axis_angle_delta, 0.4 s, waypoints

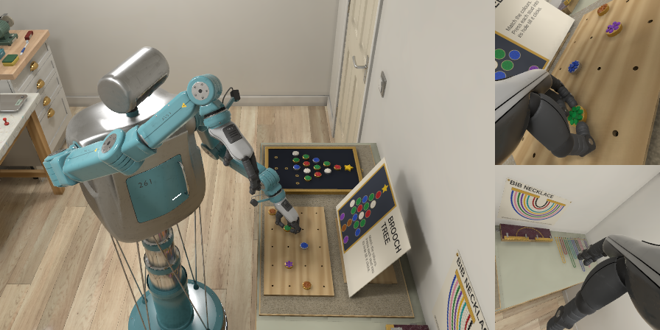R 505 56 621, 0 0 -100, 100 0 0, 96, tips 15 -12 123, 21 106 124, 4 106 125. L 321 392 13, 1 0 -100, -96 -27 -1, 16, tips 17 -25 106, 17 -67 107, 7 -44 73. Base. Camera 1201 -436 1386, -61 45 -65, 61 79 -3

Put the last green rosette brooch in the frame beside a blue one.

right position: 0.0 0.0 0.0; rotation: 0.30 -0.90 0.30 0.2
left position: 0.0 0.0 0.3; rotation: -0.08 0.56 0.83 0.8; gripper: 0.0; thumb: 0.1 -0.5 -0.1; index: 0.1 0.6 -0.1; middle: 0.0 0.0 -0.4
base: 0.0 0.0 0.0
